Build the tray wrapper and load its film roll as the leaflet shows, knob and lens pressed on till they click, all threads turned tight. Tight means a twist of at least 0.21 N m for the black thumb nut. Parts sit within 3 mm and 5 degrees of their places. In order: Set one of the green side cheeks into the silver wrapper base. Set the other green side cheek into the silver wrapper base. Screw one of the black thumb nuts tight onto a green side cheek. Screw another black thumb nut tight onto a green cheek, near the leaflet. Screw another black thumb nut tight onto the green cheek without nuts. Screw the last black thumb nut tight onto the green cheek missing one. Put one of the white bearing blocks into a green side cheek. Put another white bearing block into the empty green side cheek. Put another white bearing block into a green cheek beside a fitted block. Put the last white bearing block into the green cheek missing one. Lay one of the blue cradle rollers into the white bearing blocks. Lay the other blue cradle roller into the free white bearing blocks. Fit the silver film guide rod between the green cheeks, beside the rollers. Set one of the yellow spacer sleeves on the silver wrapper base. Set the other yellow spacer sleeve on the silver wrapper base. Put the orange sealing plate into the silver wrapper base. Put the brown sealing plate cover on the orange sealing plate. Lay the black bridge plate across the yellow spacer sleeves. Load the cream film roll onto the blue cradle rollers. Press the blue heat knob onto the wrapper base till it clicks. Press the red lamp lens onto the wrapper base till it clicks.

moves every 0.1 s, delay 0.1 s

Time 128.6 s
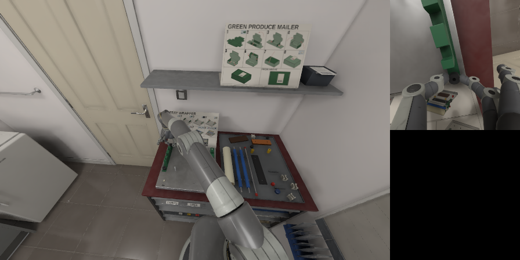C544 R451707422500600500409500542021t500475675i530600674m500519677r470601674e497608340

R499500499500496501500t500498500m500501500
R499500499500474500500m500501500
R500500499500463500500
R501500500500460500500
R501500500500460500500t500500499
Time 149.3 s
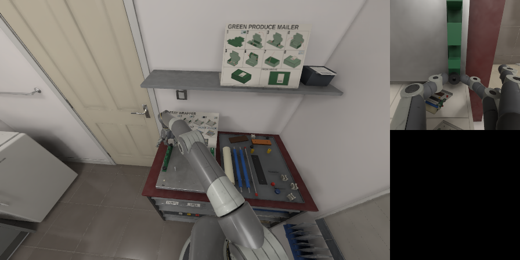C544 R451707422499600500400499506026t500472675i530604672m500522677r470606671e498608340

R500500499500460500500
R501499500500461500500
R501499500501463500500t500499501i500521485m500502501r500518486
R500500500500473500500t500504499i500519487m500494498r500516488
R499500500500488500500t500509498i500507495m500486496r500506495
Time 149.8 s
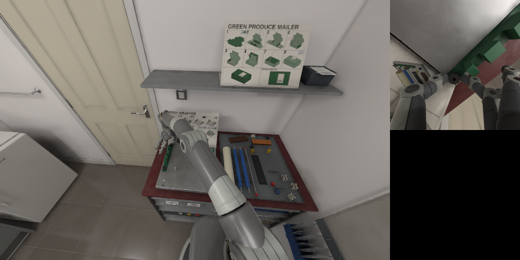C544 R451707422500600500422500438027t500472675i530615665m500522677r470615665e500607341

R500500500500511500500t500513496i500496503m500481493r500494504
R500500500500531500500i500492506m500484494r500492506
R500500500500539500500t500513496i500492506m500483494r500492505
R500500500500539500500i500492505r500492505
R500500500500539500500i500492505r500492505
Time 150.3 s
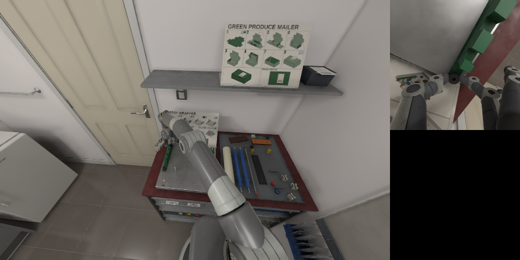C544 R451707422500600500404500473021t500474675i530612668m500519677r470610668e499608341

R500500500500540500500i500493504r500492505
R500500500500540500500i500492504m500482493r500492505
R500500500500537500500t500509497i500496502m500486495r500495503
R500500500499526500500t500503499i500501499m500495498r500501499
R500500499499512500500t500499500i500505497m500501500r500505497
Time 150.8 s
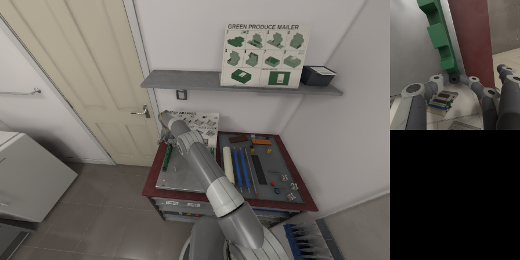C544 R451707422500600500410500544021t500474675i530601673m500519677r470600674e497608340

R500500499500490500500t500498500m500502500
R500500499501470500500i500503499
R500499500500461500500
R501499500500460500500
R501500500500461500500
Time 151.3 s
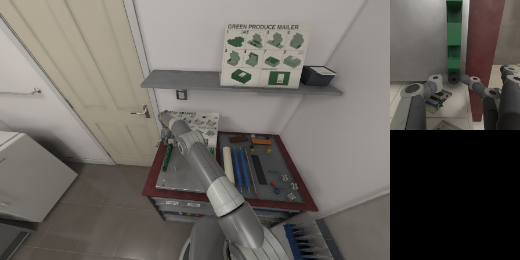C544 R451707422500600500400500506026t500472675i530607670m500521677r470605671e498608340

R500499499500461500500
R500500499500460500500
R500500500500462500500t500499501i500518486m500502501r500520486
R501500500500473500500t500503499i500516488m500497499r500518487
R500500500500488500500t500507498i500507495m500489497r500508494
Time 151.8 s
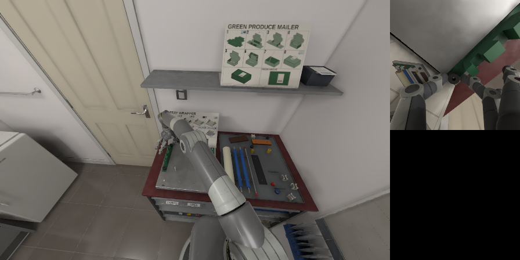C544 R451707422500600499422499438027t500471676i530615665m500522677r470615665e500608341

R500500500500511500500t500513496i500494504m500482493r500494505
R500500500500531500500m500483493r500492506
R500499500500539500500t500513496i500492506m500483494r500492506
R500499500500540500500i500492505r500492505
R500499500500540500500i500492505r500492505
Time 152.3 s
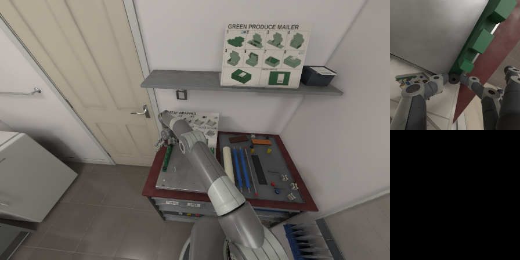C544 R451707422500600500404500473021t500474675i530612667m500519677r470612667e499608341

R500499500500540500500i500492505r500492505
R500499500500539500500i500492505r500492505
R501499500500537500500t500509497i500495503m500487495r500495503
R501499500500527500500t500503499i500501499m500495498r500501499
R500499499500515500500t500499500i500505497m500501500r500505497
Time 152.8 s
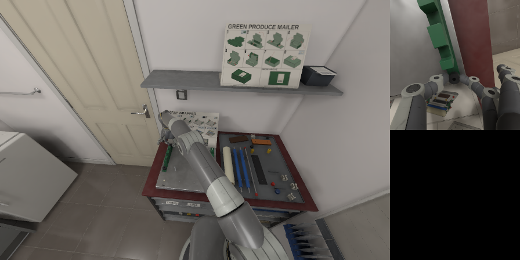C544 R451707422499600500410500544021t500475675i530601674m500519677r470601674e497608340

R500500499500506500500t500498500m500502500
Rt500498500m500501500
R501500500
hold
R501500500500497500500t500501500
R500500500500483500500t500502500
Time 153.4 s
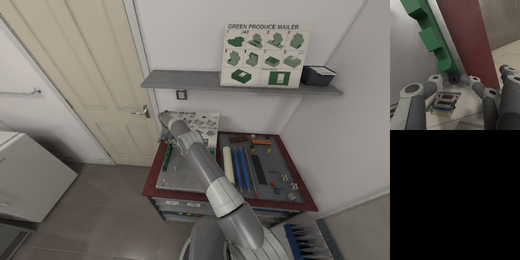C544 R451707422499600500415500552026t500472675i530606671m500522677r470606671e497608340

R500500500500468500500
R500500499500462500500m500499500
R500499499500461500500
R500499500500460500500
R500500500500460500500t500502500
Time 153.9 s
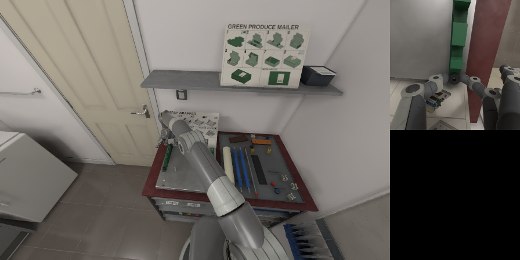C544 R451707422500600500400500498025t500473675i530606671m500521677r470606671e498608341

R500500499500461500500
R500500499501463500500i500519486m500498500r500518486
R500500500501473500500t500506498i500514490m500491497r500514490
R500500500500488500500t500511497i500503498m500483494r500503498
R500500500500511500500t500513496i500492506m500482493r500492506
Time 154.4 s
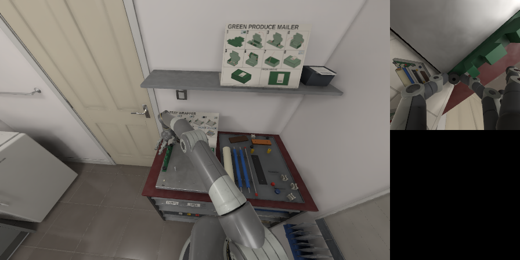C544 R451707422500600500424500435024t500473676i530618662m500520677r470618662e500607341

R499500500500531500500t500511497m500485495r500492506
R499500500500539500500t500512496i500492505m500484494r500492505
R500500500500540500500t500513496i500492505m500482493r500492505
R500500500500539500500t500512496i500492505m500483494r500492505
R500500501500539500500i500492505r500492505
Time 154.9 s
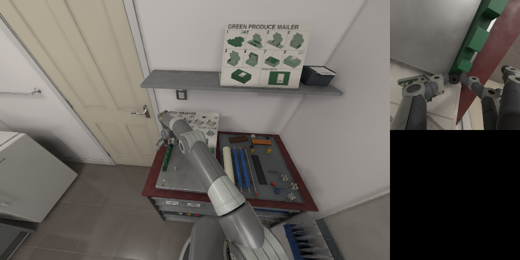C544 R451707422500600500402500481021t500475675i530608670m500519677r470607670e499608341

R500500500499540500500i500494503r500493504
R500500500500537500500t500508498i500497501m500488496r500497502
R500500500500526500500t500503499i500502499m500496498r500502499e495499496
R501499500500512500500t500499500i500504498m500501500r500504497
R500500500500490500500t500498500m500502500
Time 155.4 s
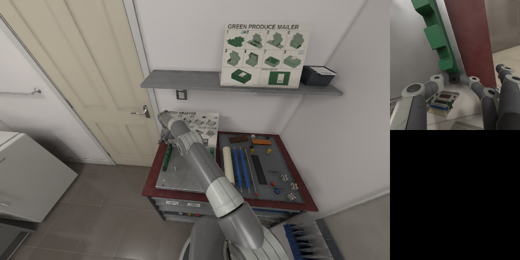C544 R451707422500600500412500547022t500475676i530600674m500520677r470600674e496609339

R500500499500470500500t500497500r500502499
R501500499500461500500
R501499500500460500500
R500499500500460500500
R500500500500460500500t500501500i500510494m500503500r500509494
